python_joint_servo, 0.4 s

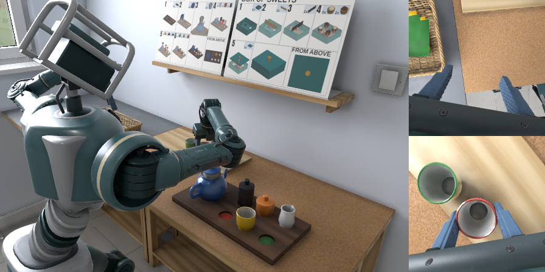R joints 81 6 -76 64 -102 80 -5, 570 50 58, 15 27 -95, 88 -48 0, 54. L joints 130 87 -96 121 -74 103 17, 346 368 224, 24 -9 -97, -34 -94 1, 77. Torso joints 267. Base. Camera -306 -769 631, 67 63 -40, 69 -73 1
right.servo_j([1.418, 0.108, -1.327, 1.121, -1.777, 1.394, -0.087])
right.gripper.move(0.054)
left.servo_j([2.261, 1.526, -1.677, 2.117, -1.295, 1.790, 0.305])
left.gripper.move(0.077)
torso.move(0.267)
base.move(0.000, 0.000, 0.000)

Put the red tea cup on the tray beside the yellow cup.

right.servo_j([1.503, 0.110, -1.287, 1.130, -1.727, 1.477, -0.073])
right.gripper.move(0.045)
